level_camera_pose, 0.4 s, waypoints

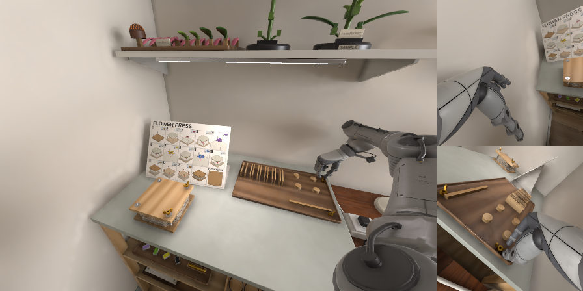R 522 525 595, 0 100 0, -99 0 17, 4, tips 16 36 135, 17 65 136, 7 47 80, -11 43 71. L -472 179 175, 0 100 0, 45 0 -89, 104, tips 9 10 133, 25 -112 135, 6 -113 135, -11 -113 131. Base. Head -27 30. Camera 559, 0 51 86, 100 0 0
R631631399500600500401500517004t500500500i500500500m500500500r500500500 L382545294500600500545500411104t500500500i500500500m500500500r500500500 B500500500 E500500

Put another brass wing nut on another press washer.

R630633399500600500401500516004t501500500m500500499
